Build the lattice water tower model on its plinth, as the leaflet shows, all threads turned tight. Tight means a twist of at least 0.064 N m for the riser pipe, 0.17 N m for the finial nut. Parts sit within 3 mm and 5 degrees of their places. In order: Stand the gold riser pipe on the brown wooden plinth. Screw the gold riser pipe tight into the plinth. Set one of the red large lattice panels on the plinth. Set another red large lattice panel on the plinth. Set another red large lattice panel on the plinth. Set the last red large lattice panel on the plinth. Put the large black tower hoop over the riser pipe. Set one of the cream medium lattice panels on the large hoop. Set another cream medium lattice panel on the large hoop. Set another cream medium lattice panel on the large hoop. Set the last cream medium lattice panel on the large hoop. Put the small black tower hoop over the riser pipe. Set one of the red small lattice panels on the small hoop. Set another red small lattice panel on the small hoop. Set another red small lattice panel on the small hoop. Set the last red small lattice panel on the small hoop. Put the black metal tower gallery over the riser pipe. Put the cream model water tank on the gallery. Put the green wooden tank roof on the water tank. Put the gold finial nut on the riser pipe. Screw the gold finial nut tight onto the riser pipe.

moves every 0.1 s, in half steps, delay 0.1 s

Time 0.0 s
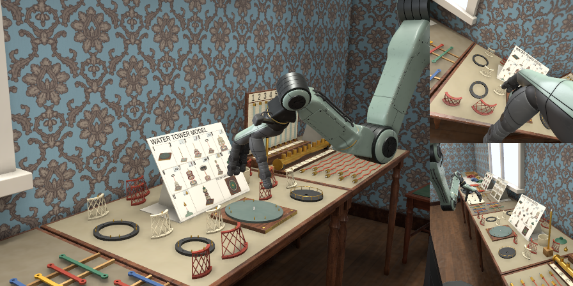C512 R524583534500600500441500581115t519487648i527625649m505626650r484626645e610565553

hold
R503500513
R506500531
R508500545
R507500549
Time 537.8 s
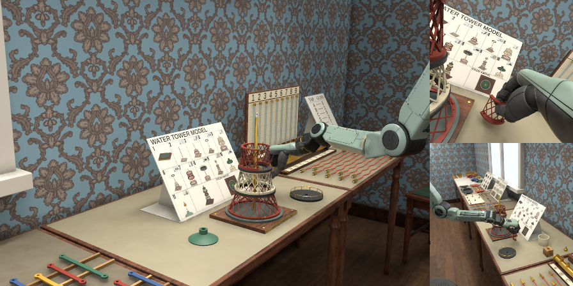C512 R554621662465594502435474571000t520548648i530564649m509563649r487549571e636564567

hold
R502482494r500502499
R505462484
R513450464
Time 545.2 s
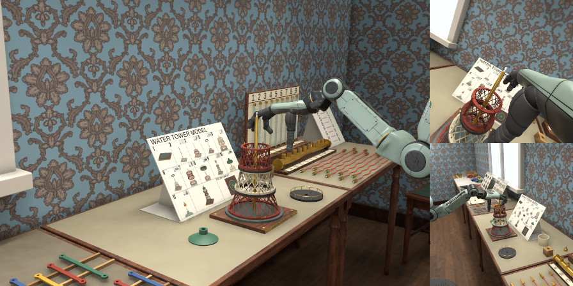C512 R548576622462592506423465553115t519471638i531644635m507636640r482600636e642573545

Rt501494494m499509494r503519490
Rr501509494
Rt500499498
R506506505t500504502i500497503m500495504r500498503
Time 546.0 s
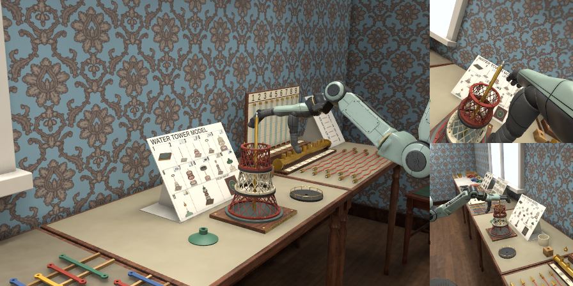C512 R552580625462592505423466554115t520463632i527648633m505647635r484649629e643573545

R550558556482520493500t500509506i500495504m500496504r500495504
R552564560479522494500i500496503m500497502r500496503
R552564560479524491500t500498499i500497501
R552564560481524492500t500491494i500499501
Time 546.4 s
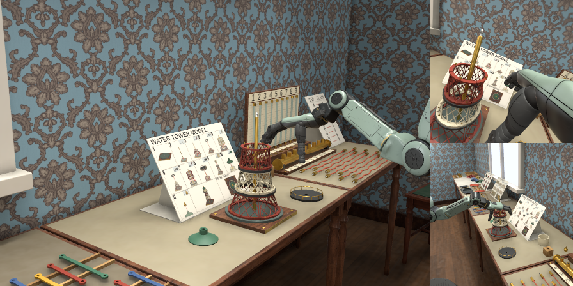C512 R563592637466594497431477568115t520475641i527639640m505639642r484640637e645572549

R552564557482522493500t500495496i500499500
R553566558483520492500t500502500
R553564558486518492500
R552566557489516494500t500504502
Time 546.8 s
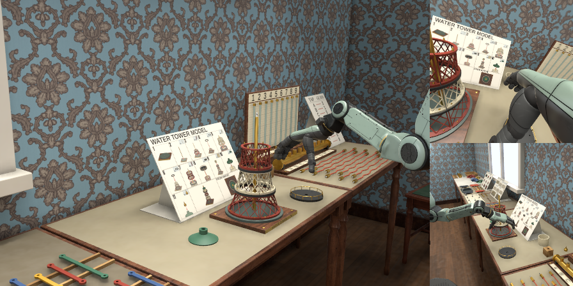C512 R575607649470594487442492581115t520470638i527637641m505638642r484638638e645570556

R551566554493514497500t500507503i500496502m500497501
R550562550495510496500t500499500i500501500m500499500
R543558542t500502501m500499500
R532550531t500498500m500501500
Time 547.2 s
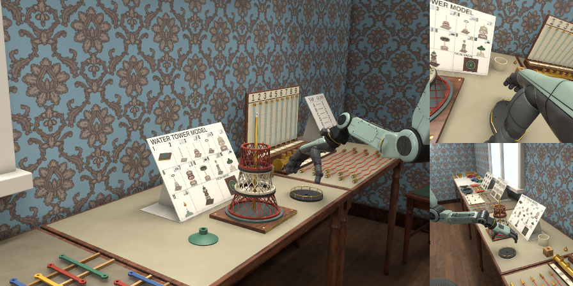C512 R586622661471594483450501587115t519477641i527635642m505636643r484638639e646567565

R519540518m500501500
R509526508
hold
hold
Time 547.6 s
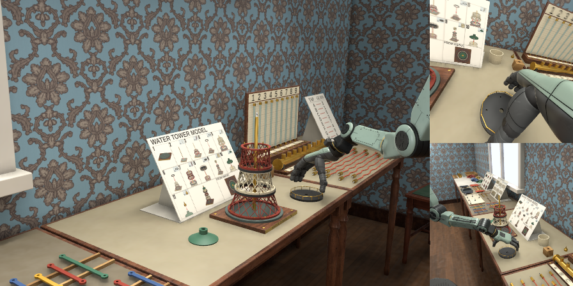C512 R591631666471594483451501587115t519475641i527638641m505637643r484638639e647565569

hold
hold
R495514503
R492528507502500501500
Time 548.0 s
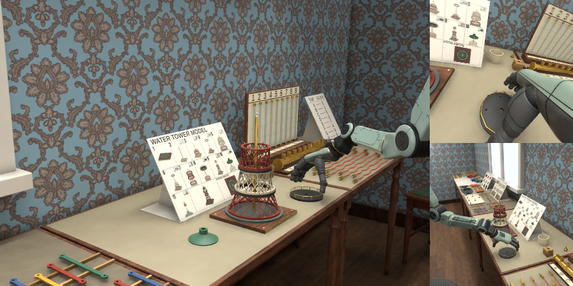C512 R591631666472594483451501587115t520475641i527638641m505637643r484638639e647565569

R493532505
R499530502
R500518500
hold
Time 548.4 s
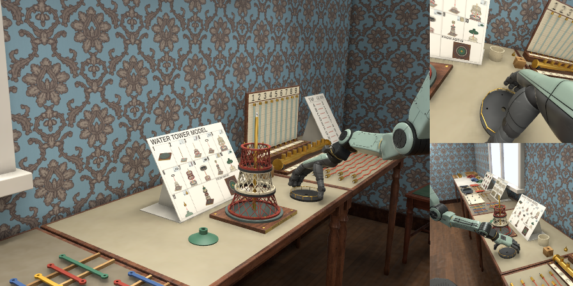C512 R590638667471594484451500587115t520475641i527638641m505637643r484638639e646564571

hold
Rt502498500i502495503m500496504r499496504
Rt502510505i502499501r500493504
Rt500518508i502501501m500496504r500492504
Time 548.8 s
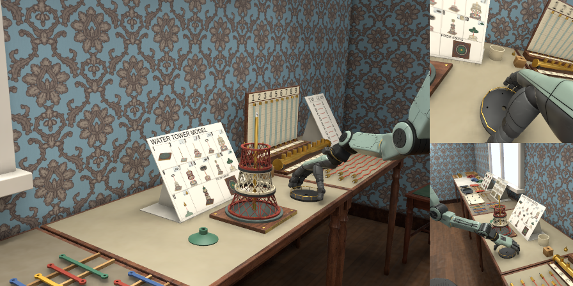C512 R590638667471594484451500587115t520474641i528637642m505637644r484638639e646564571

Rt496509504i501504499m500494504r500490504
Rt494514504i500504499m500494503r500492503
Rt495524505i500505498r500500501
Rt496526505i500505498m500497501
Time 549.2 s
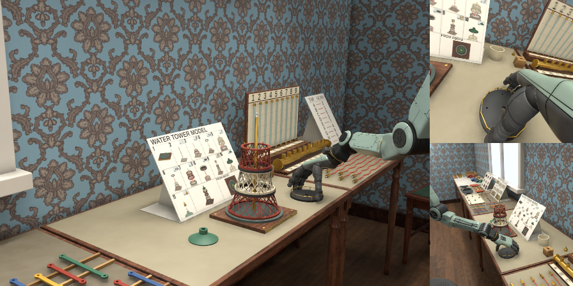C512 R590638667471594484451500587115t516491648i530640642m505629649r483627645e646564571

Rt496531503i500505498m500496501r501494501
Rt493529501i500505497m500490502r501489503
Rt491527500m500488502r501488503
Rm501488502r501487504
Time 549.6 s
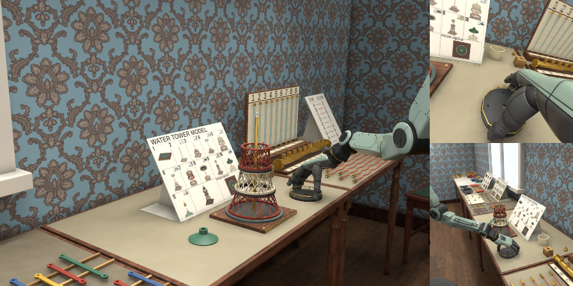C512 R590638667471594484451500587115t514500650i530647639m504634648r483632643e646564571

Rr501486504
R500500500m502488502
R501486498m503488502
R503472497
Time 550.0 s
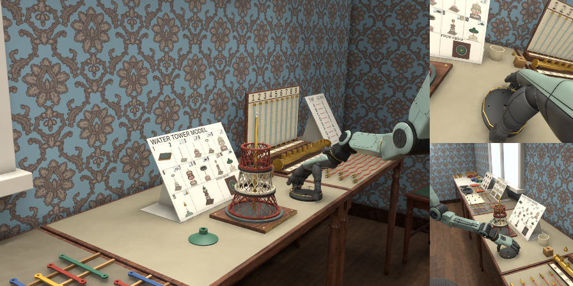C512 R590638667471594484451500587115t511500649i530648638m505634648r483633643e646564571

R501464498
R503466497
R501478498
hold
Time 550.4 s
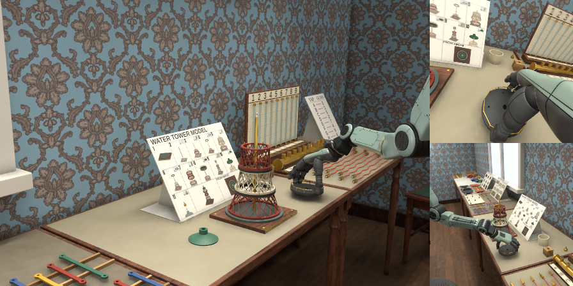C512 R591631666471594484451500587115t509500649i530648638m506634648r484632643e646565569

hold
R500498500
hold
hold
hold
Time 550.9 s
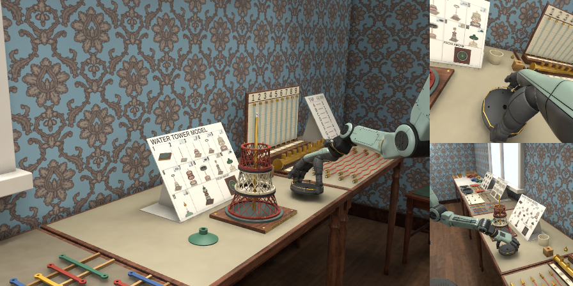C512 R591631666471594484451500587115t509500649i530648638m506634648r484632643e646565569

hold
hold
R497478495
R492456491
R486440486
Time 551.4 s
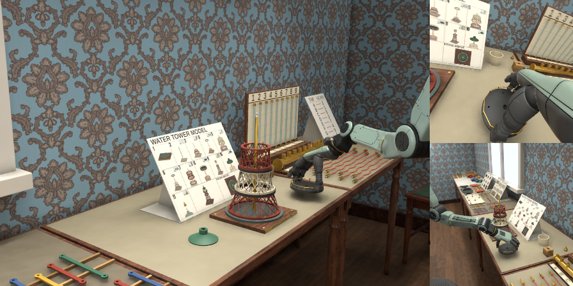C512 R590628666471594484451500587115t509500649i530648638m506634648r484632643e646566568

R479430478
R474424474
R470422473
R469424472500498500500
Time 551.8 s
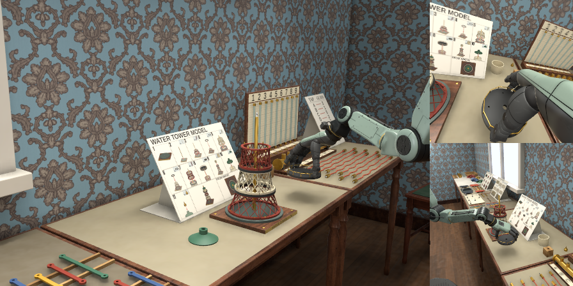C512 R585612661471595485451499587115t509500649i530648638m506634648r484632643e646567564

R470424471
R470424471
R467422471
R467422471
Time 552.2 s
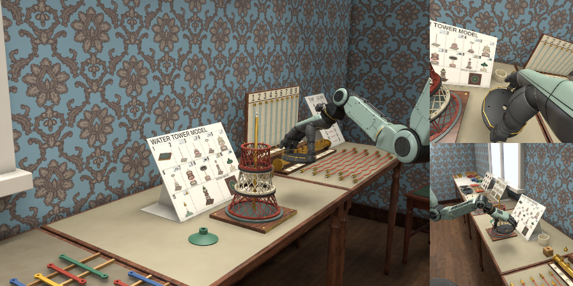C512 R578596655471595485451499587115t509500649i530648638m506634648r484632643e643568562

R469424472
R470424471
R468424469
R465424470
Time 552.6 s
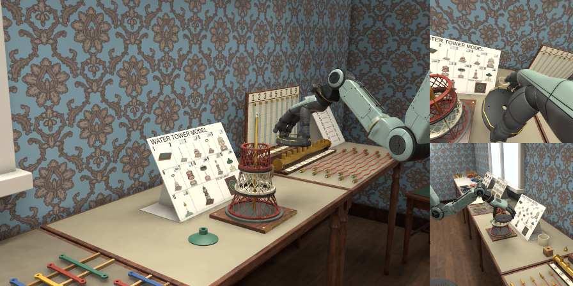C512 R572581649471595485451499587115t509500649i530648638m506634648r484632643e640567564

R465424470498500499500
R464426468500500497500
R464428466
R462430464501500496500
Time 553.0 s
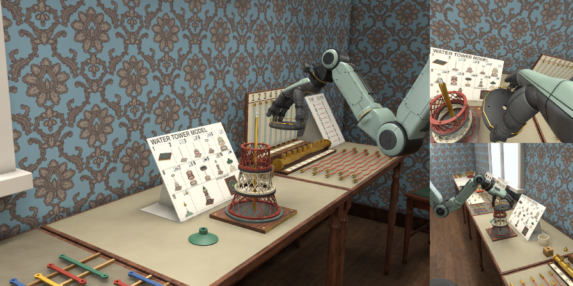C512 R563563641472595485451500587115t509500649i530648638m506634648r484632643e633564567

R459432462
R454436458500500497500
R451444456500500497500
R446454452501500498500
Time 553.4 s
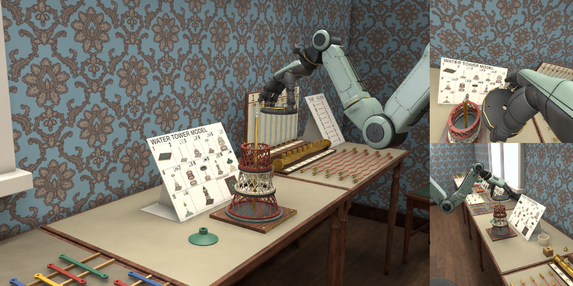C512 R555550633474596486452500588115t509500649i530648638m506634648r484632643e624559570

R443464446
R440478444
R443494446
R453504457
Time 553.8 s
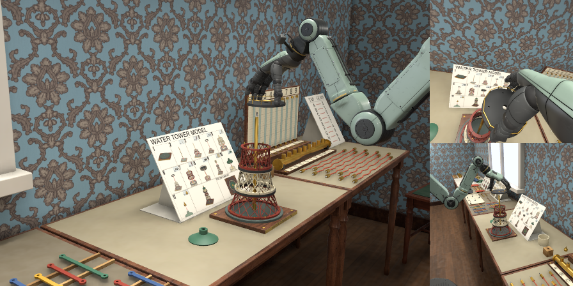C512 R541542620475596486452500588115t509500649i530648638m506634648r484632643e614556568

R467510468
R484518482
R497522495
R502516501
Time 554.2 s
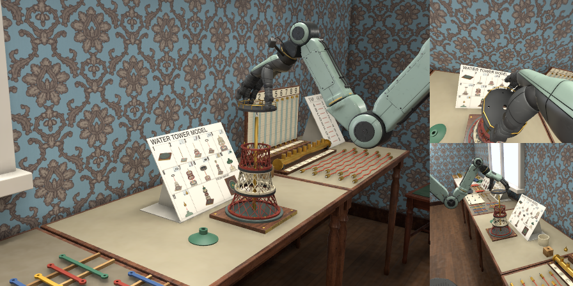C512 R534546614475596486452500588115t509500649i530648638m506634648r484632643e611556563

hold
hold
hold
R502508501
R500522503499500502500
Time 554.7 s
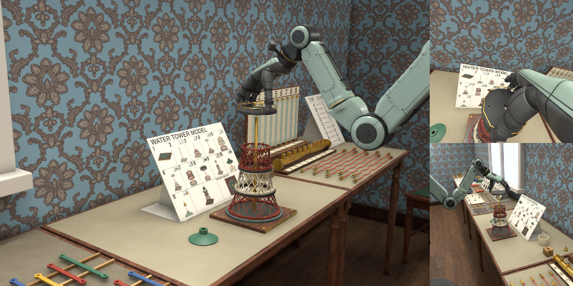C512 R535547615475596486452500588115t509500649i530648638m506634648r484632643e612558562

R499534502
R500540500
R501540498
R501540498
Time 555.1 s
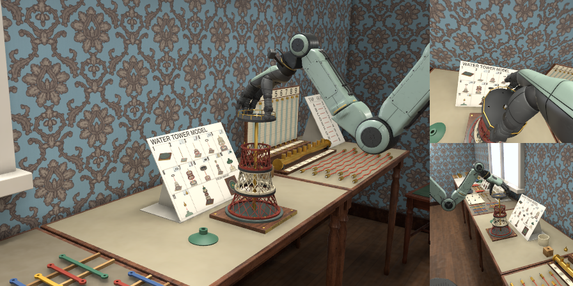C512 R534554615475596485452501588115t509500649i530648638m506634648r484632643e615560560

R500538500
R500540500
R502540501
R503540500
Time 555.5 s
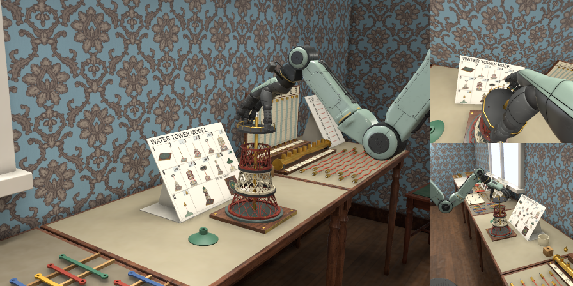C512 R534564615475596485452501588115t509500649i530648638m506634648r484632643e619563556

R501536498
R501532498
R500518500
hold
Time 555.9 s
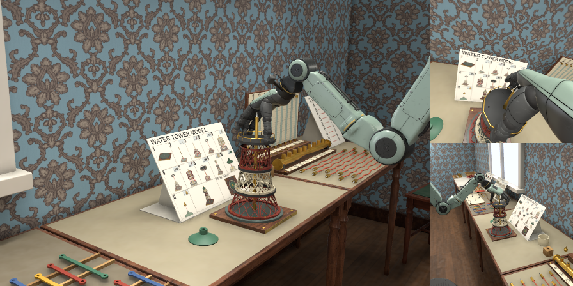C512 R534573615475596485452501588115t509500649i530648638m506634648r484632643e623566553

hold
R501498498502504501500
R500498497502506501500
R500504497
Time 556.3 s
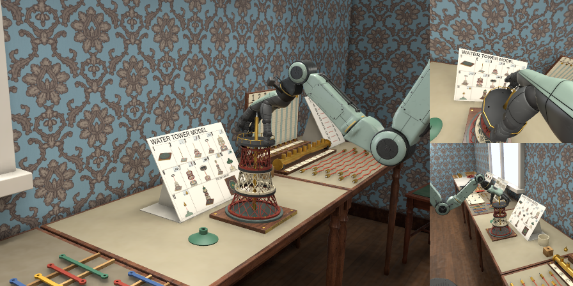C512 R534573615474595486453500588115t509500649i530648638m506634648r484632643e624566553

R501510498
R500512500
R500510500
R501506498
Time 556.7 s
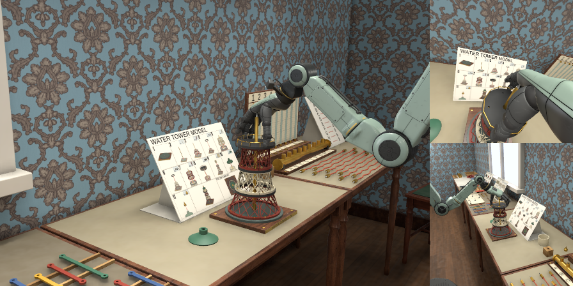C512 R534575615473595487454500589115t509500649i530648638m506634648r484632643e624567552

R501504498
hold
hold
Rt513486498m500512496r498512495
hold
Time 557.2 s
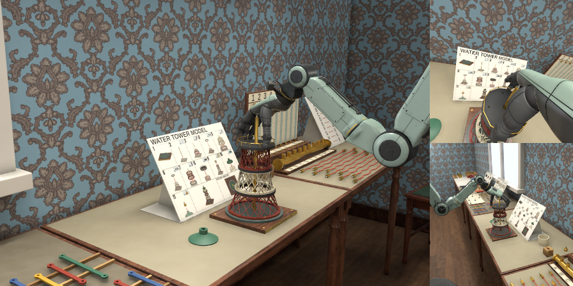C512 R534576615474595486454500589115t509500649i530648638m506634648r484632643e624567552

Rt514486498m501512496
Rm500507498r499508496
Rt500498499m500503500r500503499
Rt497500500m499501501r500501500
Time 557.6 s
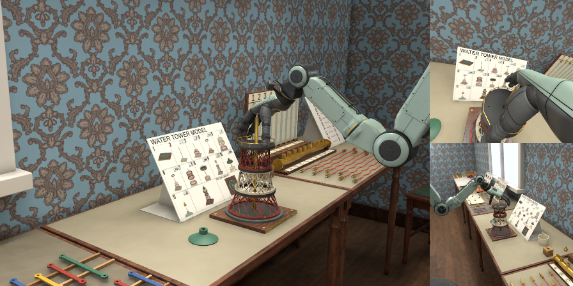C512 R534576615473595486454500589115t524485647i530648638m506647644r482645638e624567552

R501506498m499500501r500498501
Rt498500500
hold
hold
R500496503
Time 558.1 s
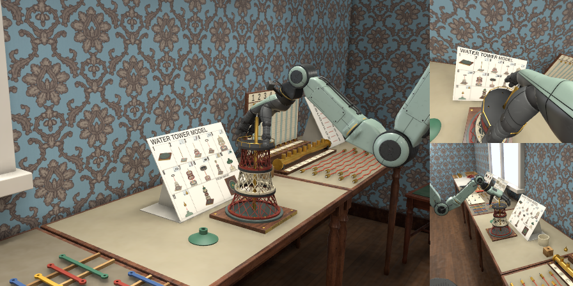C512 R534576615473595486454500589115t521485647i530648638m505649645r482645638e625567552

R499488507499500502500
R501480508496500502500
R502476510495498503500
R500474510495498503500
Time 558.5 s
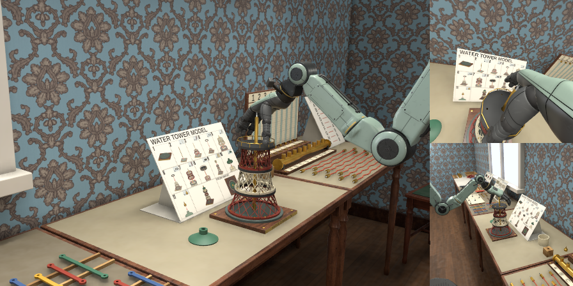C512 R534573616473595485454501589115t521485647i530648638m505649645r482645638e623566553

R498474509496498502500
R497484503497500500500
R500496500
hold
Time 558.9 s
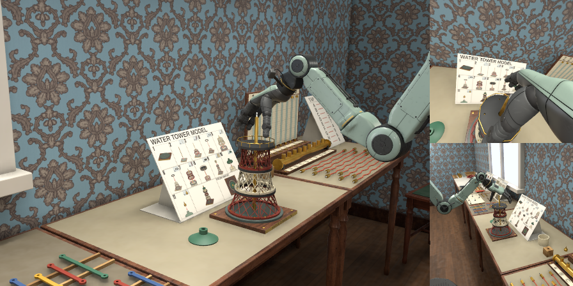C512 R534569618472594482453503588115t521485647i530648638m505649645r482645638e621564557

hold
Ri500499501
Rt500501500i501493504m501496501r500489504
Ri501485508m502489503r501456505
Rt499502500i501484508m502482504r503412477
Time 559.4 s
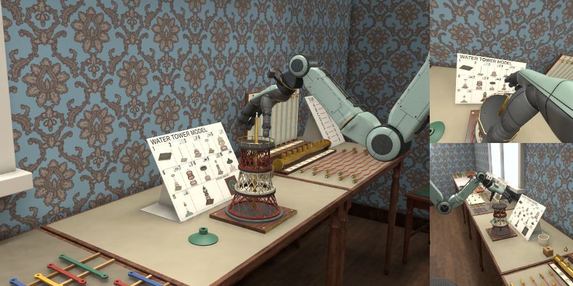C512 R534568618472594482453503588115t521485647i530646639m505648645r482642639e621564557

Rt499502501i500487506m502482504r504420444
Rt499501501i500491504m501488502r502456439
Rr501491464
Rr501500490
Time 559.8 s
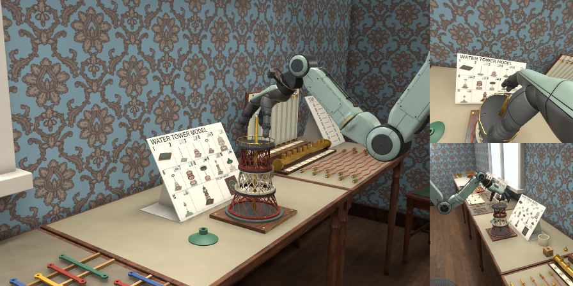C512 R534568618472594482453503588115t520487648i531628648m508627650r485549591e621564557

Rr501500497
R506498505t500507501i500494501m500496500
R519496515501498496500i500493501m500495500r500500499
R532494531502498491500i500494500m500495500
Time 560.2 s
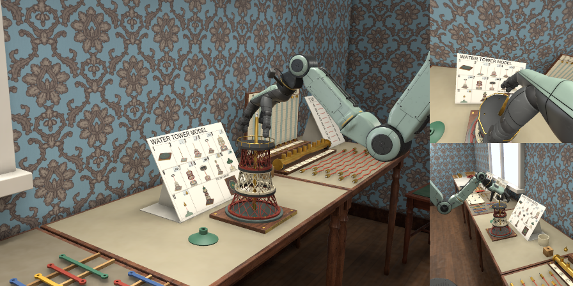C512 R535568618472594482453503588115t519489648i531624650m508625650r487549580e622564557

R545496546502498491500i501500500m500499500
R552504560503498490500t500505501i500499500m500498500r500500499
R553512571506498487500t500499500i500499500m500498500r500499500
R548522577508498486500t500499500i500499500r500499500
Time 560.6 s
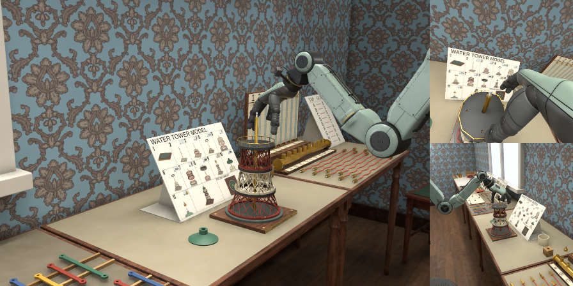C512 R544568628478596483452505588105t519495649i531619650m508621650r487549580e623563562

R540534581508498486500r500500501
R531546579508500486500
R525552577510500488500
R522560572510500490500
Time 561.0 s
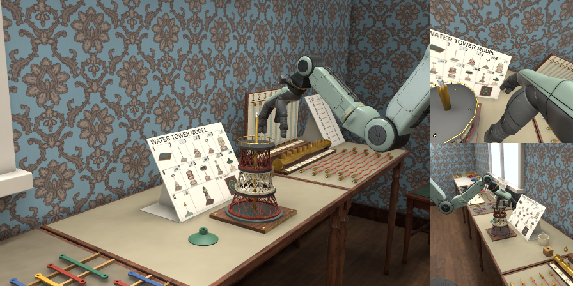C512 R554575646489599488451505587105t520494649i531618650m508619650r487548580e624560569

R522564569511502493500
R520568568511502493500
R521570566511502493500
R524572563509502495500
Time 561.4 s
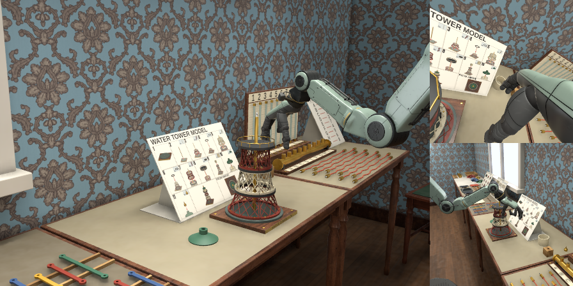C512 R559590662496600494452504588105t520494649i531618650m508619650r487548580e625558573

R525572561508500496500
R528568558507500498500
R531562551506502499500
R527552543
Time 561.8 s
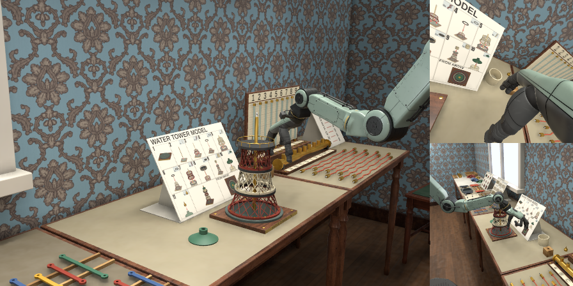C512 R565606676500600498452502588105t520494649i531618650m508619650r487548580e627555578

R523538532
R515524520
R507510508
hold
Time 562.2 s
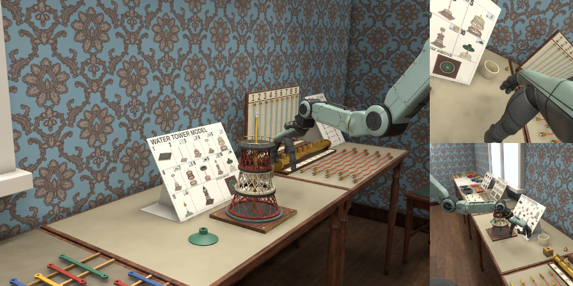C512 R571615683500600499452501588105t520494649i531618650m508619650r487548580e628553583

hold
hold
hold
hold
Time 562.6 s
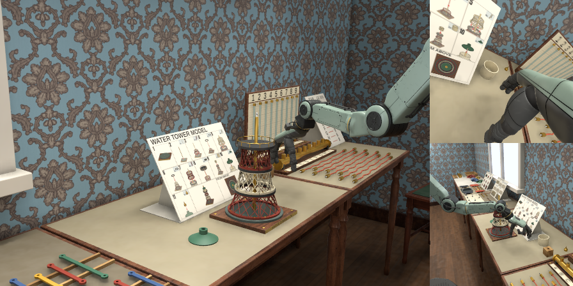C512 R571615683500600500453500588105t520494649i531618650m508619650r487548580e628553582

R499500502
hold
hold
hold
B503500500
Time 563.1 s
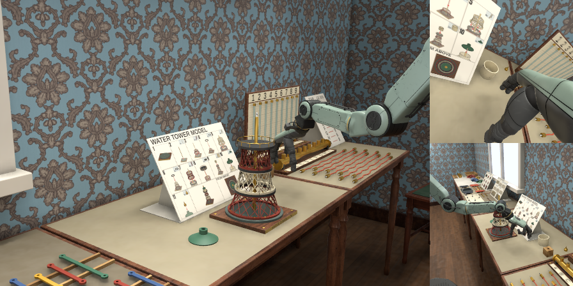C512 R571615684500600500453500588105t520494649i531618650m508619650r487548580e628553583

B512500500
R497502500 B524500500
B535500500
B544500500
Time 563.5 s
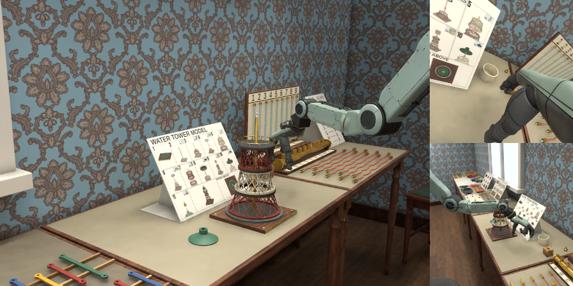C512 R565614687499600500453500588105t520494649i531618650m508619650r487548580e624553586

B550500500
B553500499
B553500499
B550500500
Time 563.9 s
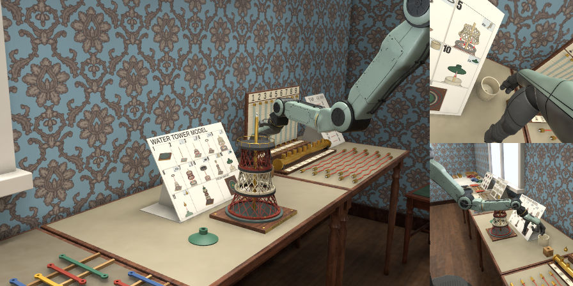C512 R547615701500600500453500588105t520494649i531618650m508619650r487548580e607553598

B544500500
B535500500
B524500500
B511500500
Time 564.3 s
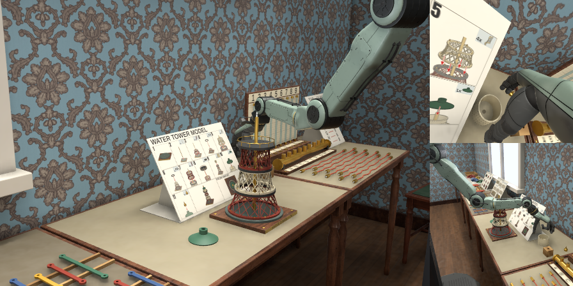C512 R532616712500600499453500588105t520494649i531618650m508619650r487548580e591553610

hold
hold
hold
hold
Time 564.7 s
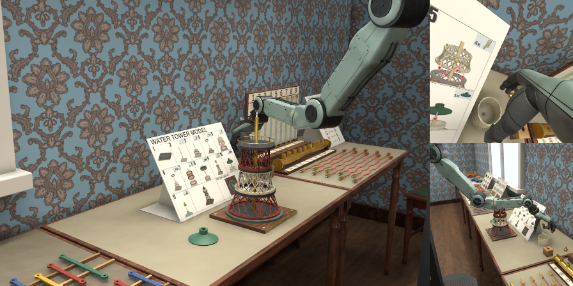C512 R532615713500600500453500588105t520494649i531618650m508619650r487548580e589553612

R495518503
R495532503
R497534500500498500500
R497530500
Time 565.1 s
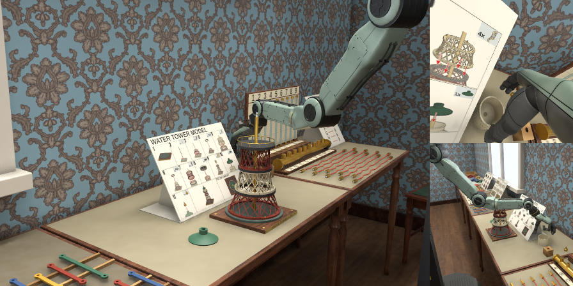C512 R530620713500600499452500588105t520494649i531618650m508619650r487548580e588552613

R497518500
hold
hold
hold
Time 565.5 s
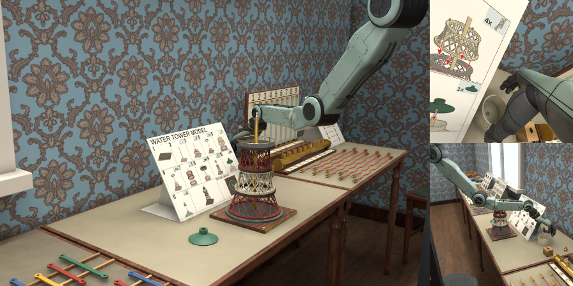C512 R530623713500600500452500588105t520494649i531618650m508619650r487548580e587551614

hold
R500516500
R500532500
R500538500501500498500
